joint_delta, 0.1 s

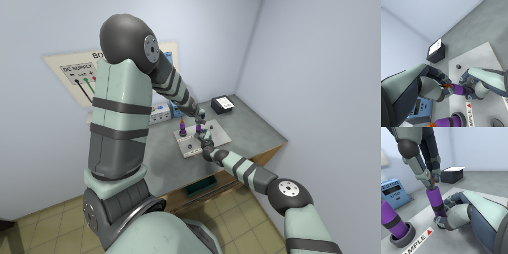R joints 81 -20 62 62 7 37 6, 512 314 43, 11 86 -50, 99 -13 0, 16, tips 13 25 104, 21 52 105, 5 54 105, -8 37 47. L joints 149 13 -13 116 -4 4 -13, 512 315 126, -2 1 -100, -100 -8 2, 8, tips 15 -29 104, 20 -48 104, 5 -51 104, -8 -34 52. Torso joints 679. Base. Head 39 47. Camera 115 52 611, 53 42 -74, 63 -78 0

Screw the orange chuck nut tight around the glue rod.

R498500498498497498500485t501528488i496483493m499487495r500500500 L483589451423331364186492t499491497i499503499m500506498r500500498 B500500500 E499500
